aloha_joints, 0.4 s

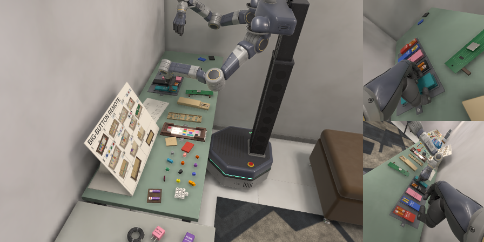R joints 25 74 -45 69 87 -102 -51, 532 -104 261, 0 0 -100, -1 100 0, 8, tips 17 31 107, 18 63 108, 6 44 74, -10 40 66, -21 39 60. L joints 44 63 -81 62 99 -75 -79, 527 186 31, 0 -2 -100, -1 100 -2, 18, tips 17 -23 107, 17 -69 108, 6 -43 67, -9 -41 60, -21 -40 54. Torso joints 577. Base. Camera 224 1564 915, 13 -76 -63, -98 -19 3
[0.771, 1.092, -1.413, 1.085, 1.729, -1.306, -1.378, 0.19, 0.017, -0.023, 0.107, 0.017, -0.069, 0.108, 0.006, -0.043, 0.067, -0.009, -0.041, 0.060, -0.021, -0.040, 0.054, 0.436, 1.284, -0.784, 1.210, 1.520, -1.776, -0.887, 0.08, 0.017, 0.031, 0.107, 0.018, 0.063, 0.108, 0.006, 0.044, 0.074, -0.010, 0.040, 0.066, -0.021, 0.039, 0.060, 0.577, 0.000, 0.000, 0.000]

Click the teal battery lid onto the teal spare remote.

[0.730, 1.100, -1.413, 1.031, 1.738, -1.333, -1.385, 0.04, 0.017, -0.026, 0.105, 0.017, -0.066, 0.107, 0.006, -0.043, 0.067, -0.010, -0.041, 0.060, -0.021, -0.040, 0.054, 0.436, 1.285, -0.784, 1.208, 1.520, -1.776, -0.888, 0.08, 0.017, 0.030, 0.107, 0.017, 0.063, 0.108, 0.006, 0.044, 0.074, -0.010, 0.040, 0.065, -0.021, 0.039, 0.060, 0.577, 0.000, 0.000, 0.000]
